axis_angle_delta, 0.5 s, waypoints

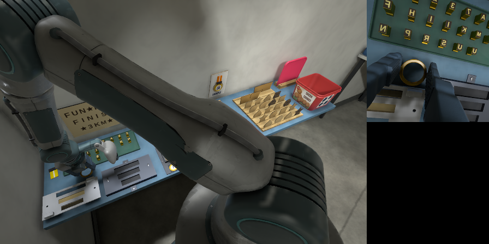R 571 183 51, 23 -19 -96, -35 -93 10, 45. Base. Camera 34 182 733, 51 -46 -73, -67 -74 0

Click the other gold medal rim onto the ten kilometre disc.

position: -3.7 -13.9 2.0; rotation: 0.05 0.05 -1.00 43.3; gripper: 3.8
base: 0.0 0.0 0.0
